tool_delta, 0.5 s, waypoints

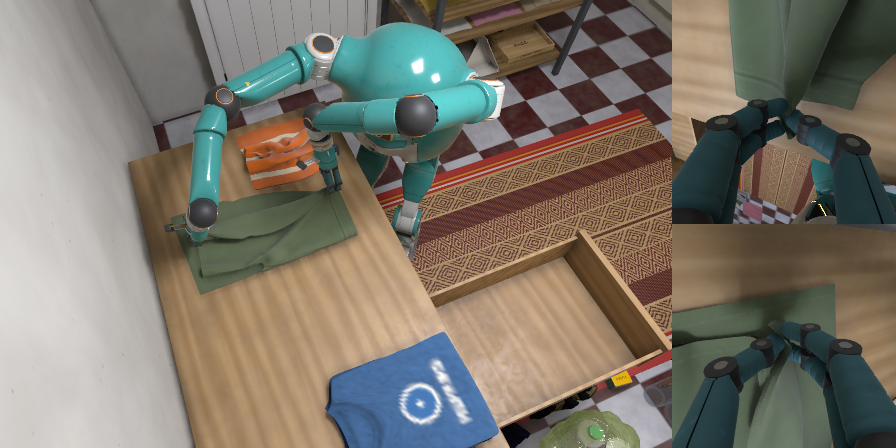R -440 1234 699, -39 88 27, -27 -39 88, 0, tips 0 -7 146, 12 5 147, -12 6 148. L -42 1190 818, 13 95 -28, -42 31 85, 0, tips 0 9 145, 12 -4 146, -12 -5 145. Base. Camera 2103, -2 86 50, 100 2 0

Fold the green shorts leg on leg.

R512500436526506505500t500528483i500480489m500476487 L499494497502503500500t500476485i500518491m500516492 B500500500
